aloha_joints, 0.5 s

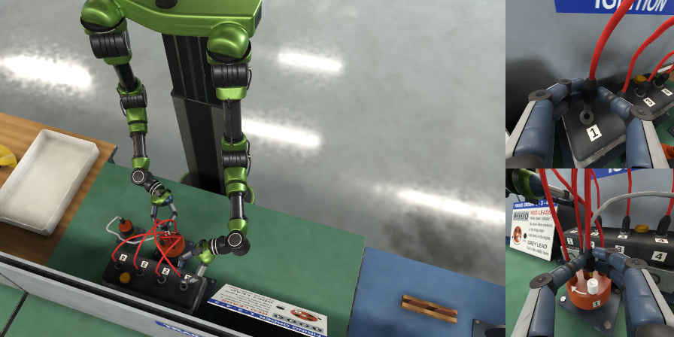R joints -26 -15 84 104 -45 -21, 466 57 163, 87 48 -10, 49 -87 1, 8, tips 0 -13 144, 12 12 146, -12 12 146. L joints 21 12 78 74 -91 12, 660 225 242, 83 -44 -34, -47 -88 -2, 15, tips 0 17 144, 12 -16 147, -12 -15 146. Torso joints 824. Base. Camera 1087 631 1852, -50 -16 -85, -31 95 0
[0.368, 0.209, 1.368, 1.291, -1.588, 0.215, 0.12, 0.000, 0.017, 0.144, 0.012, -0.016, 0.147, -0.012, -0.015, 0.146, -0.447, -0.256, 1.467, 1.815, -0.787, -0.369, 0.06, 0.000, -0.013, 0.144, 0.012, 0.012, 0.146, -0.012, 0.012, 0.146, 0.824, 0.000, 0.000, 0.000]

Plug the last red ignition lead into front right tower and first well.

[0.368, 0.233, 1.264, 1.295, -1.579, 0.148, 0.00, 0.000, -0.001, 0.138, 0.012, 0.001, 0.140, -0.012, -0.001, 0.140, -0.451, -0.247, 1.435, 1.809, -0.771, -0.366, 0.00, 0.000, 0.011, 0.133, 0.012, -0.013, 0.133, -0.012, -0.009, 0.134, 0.824, 0.000, 0.000, 0.000]
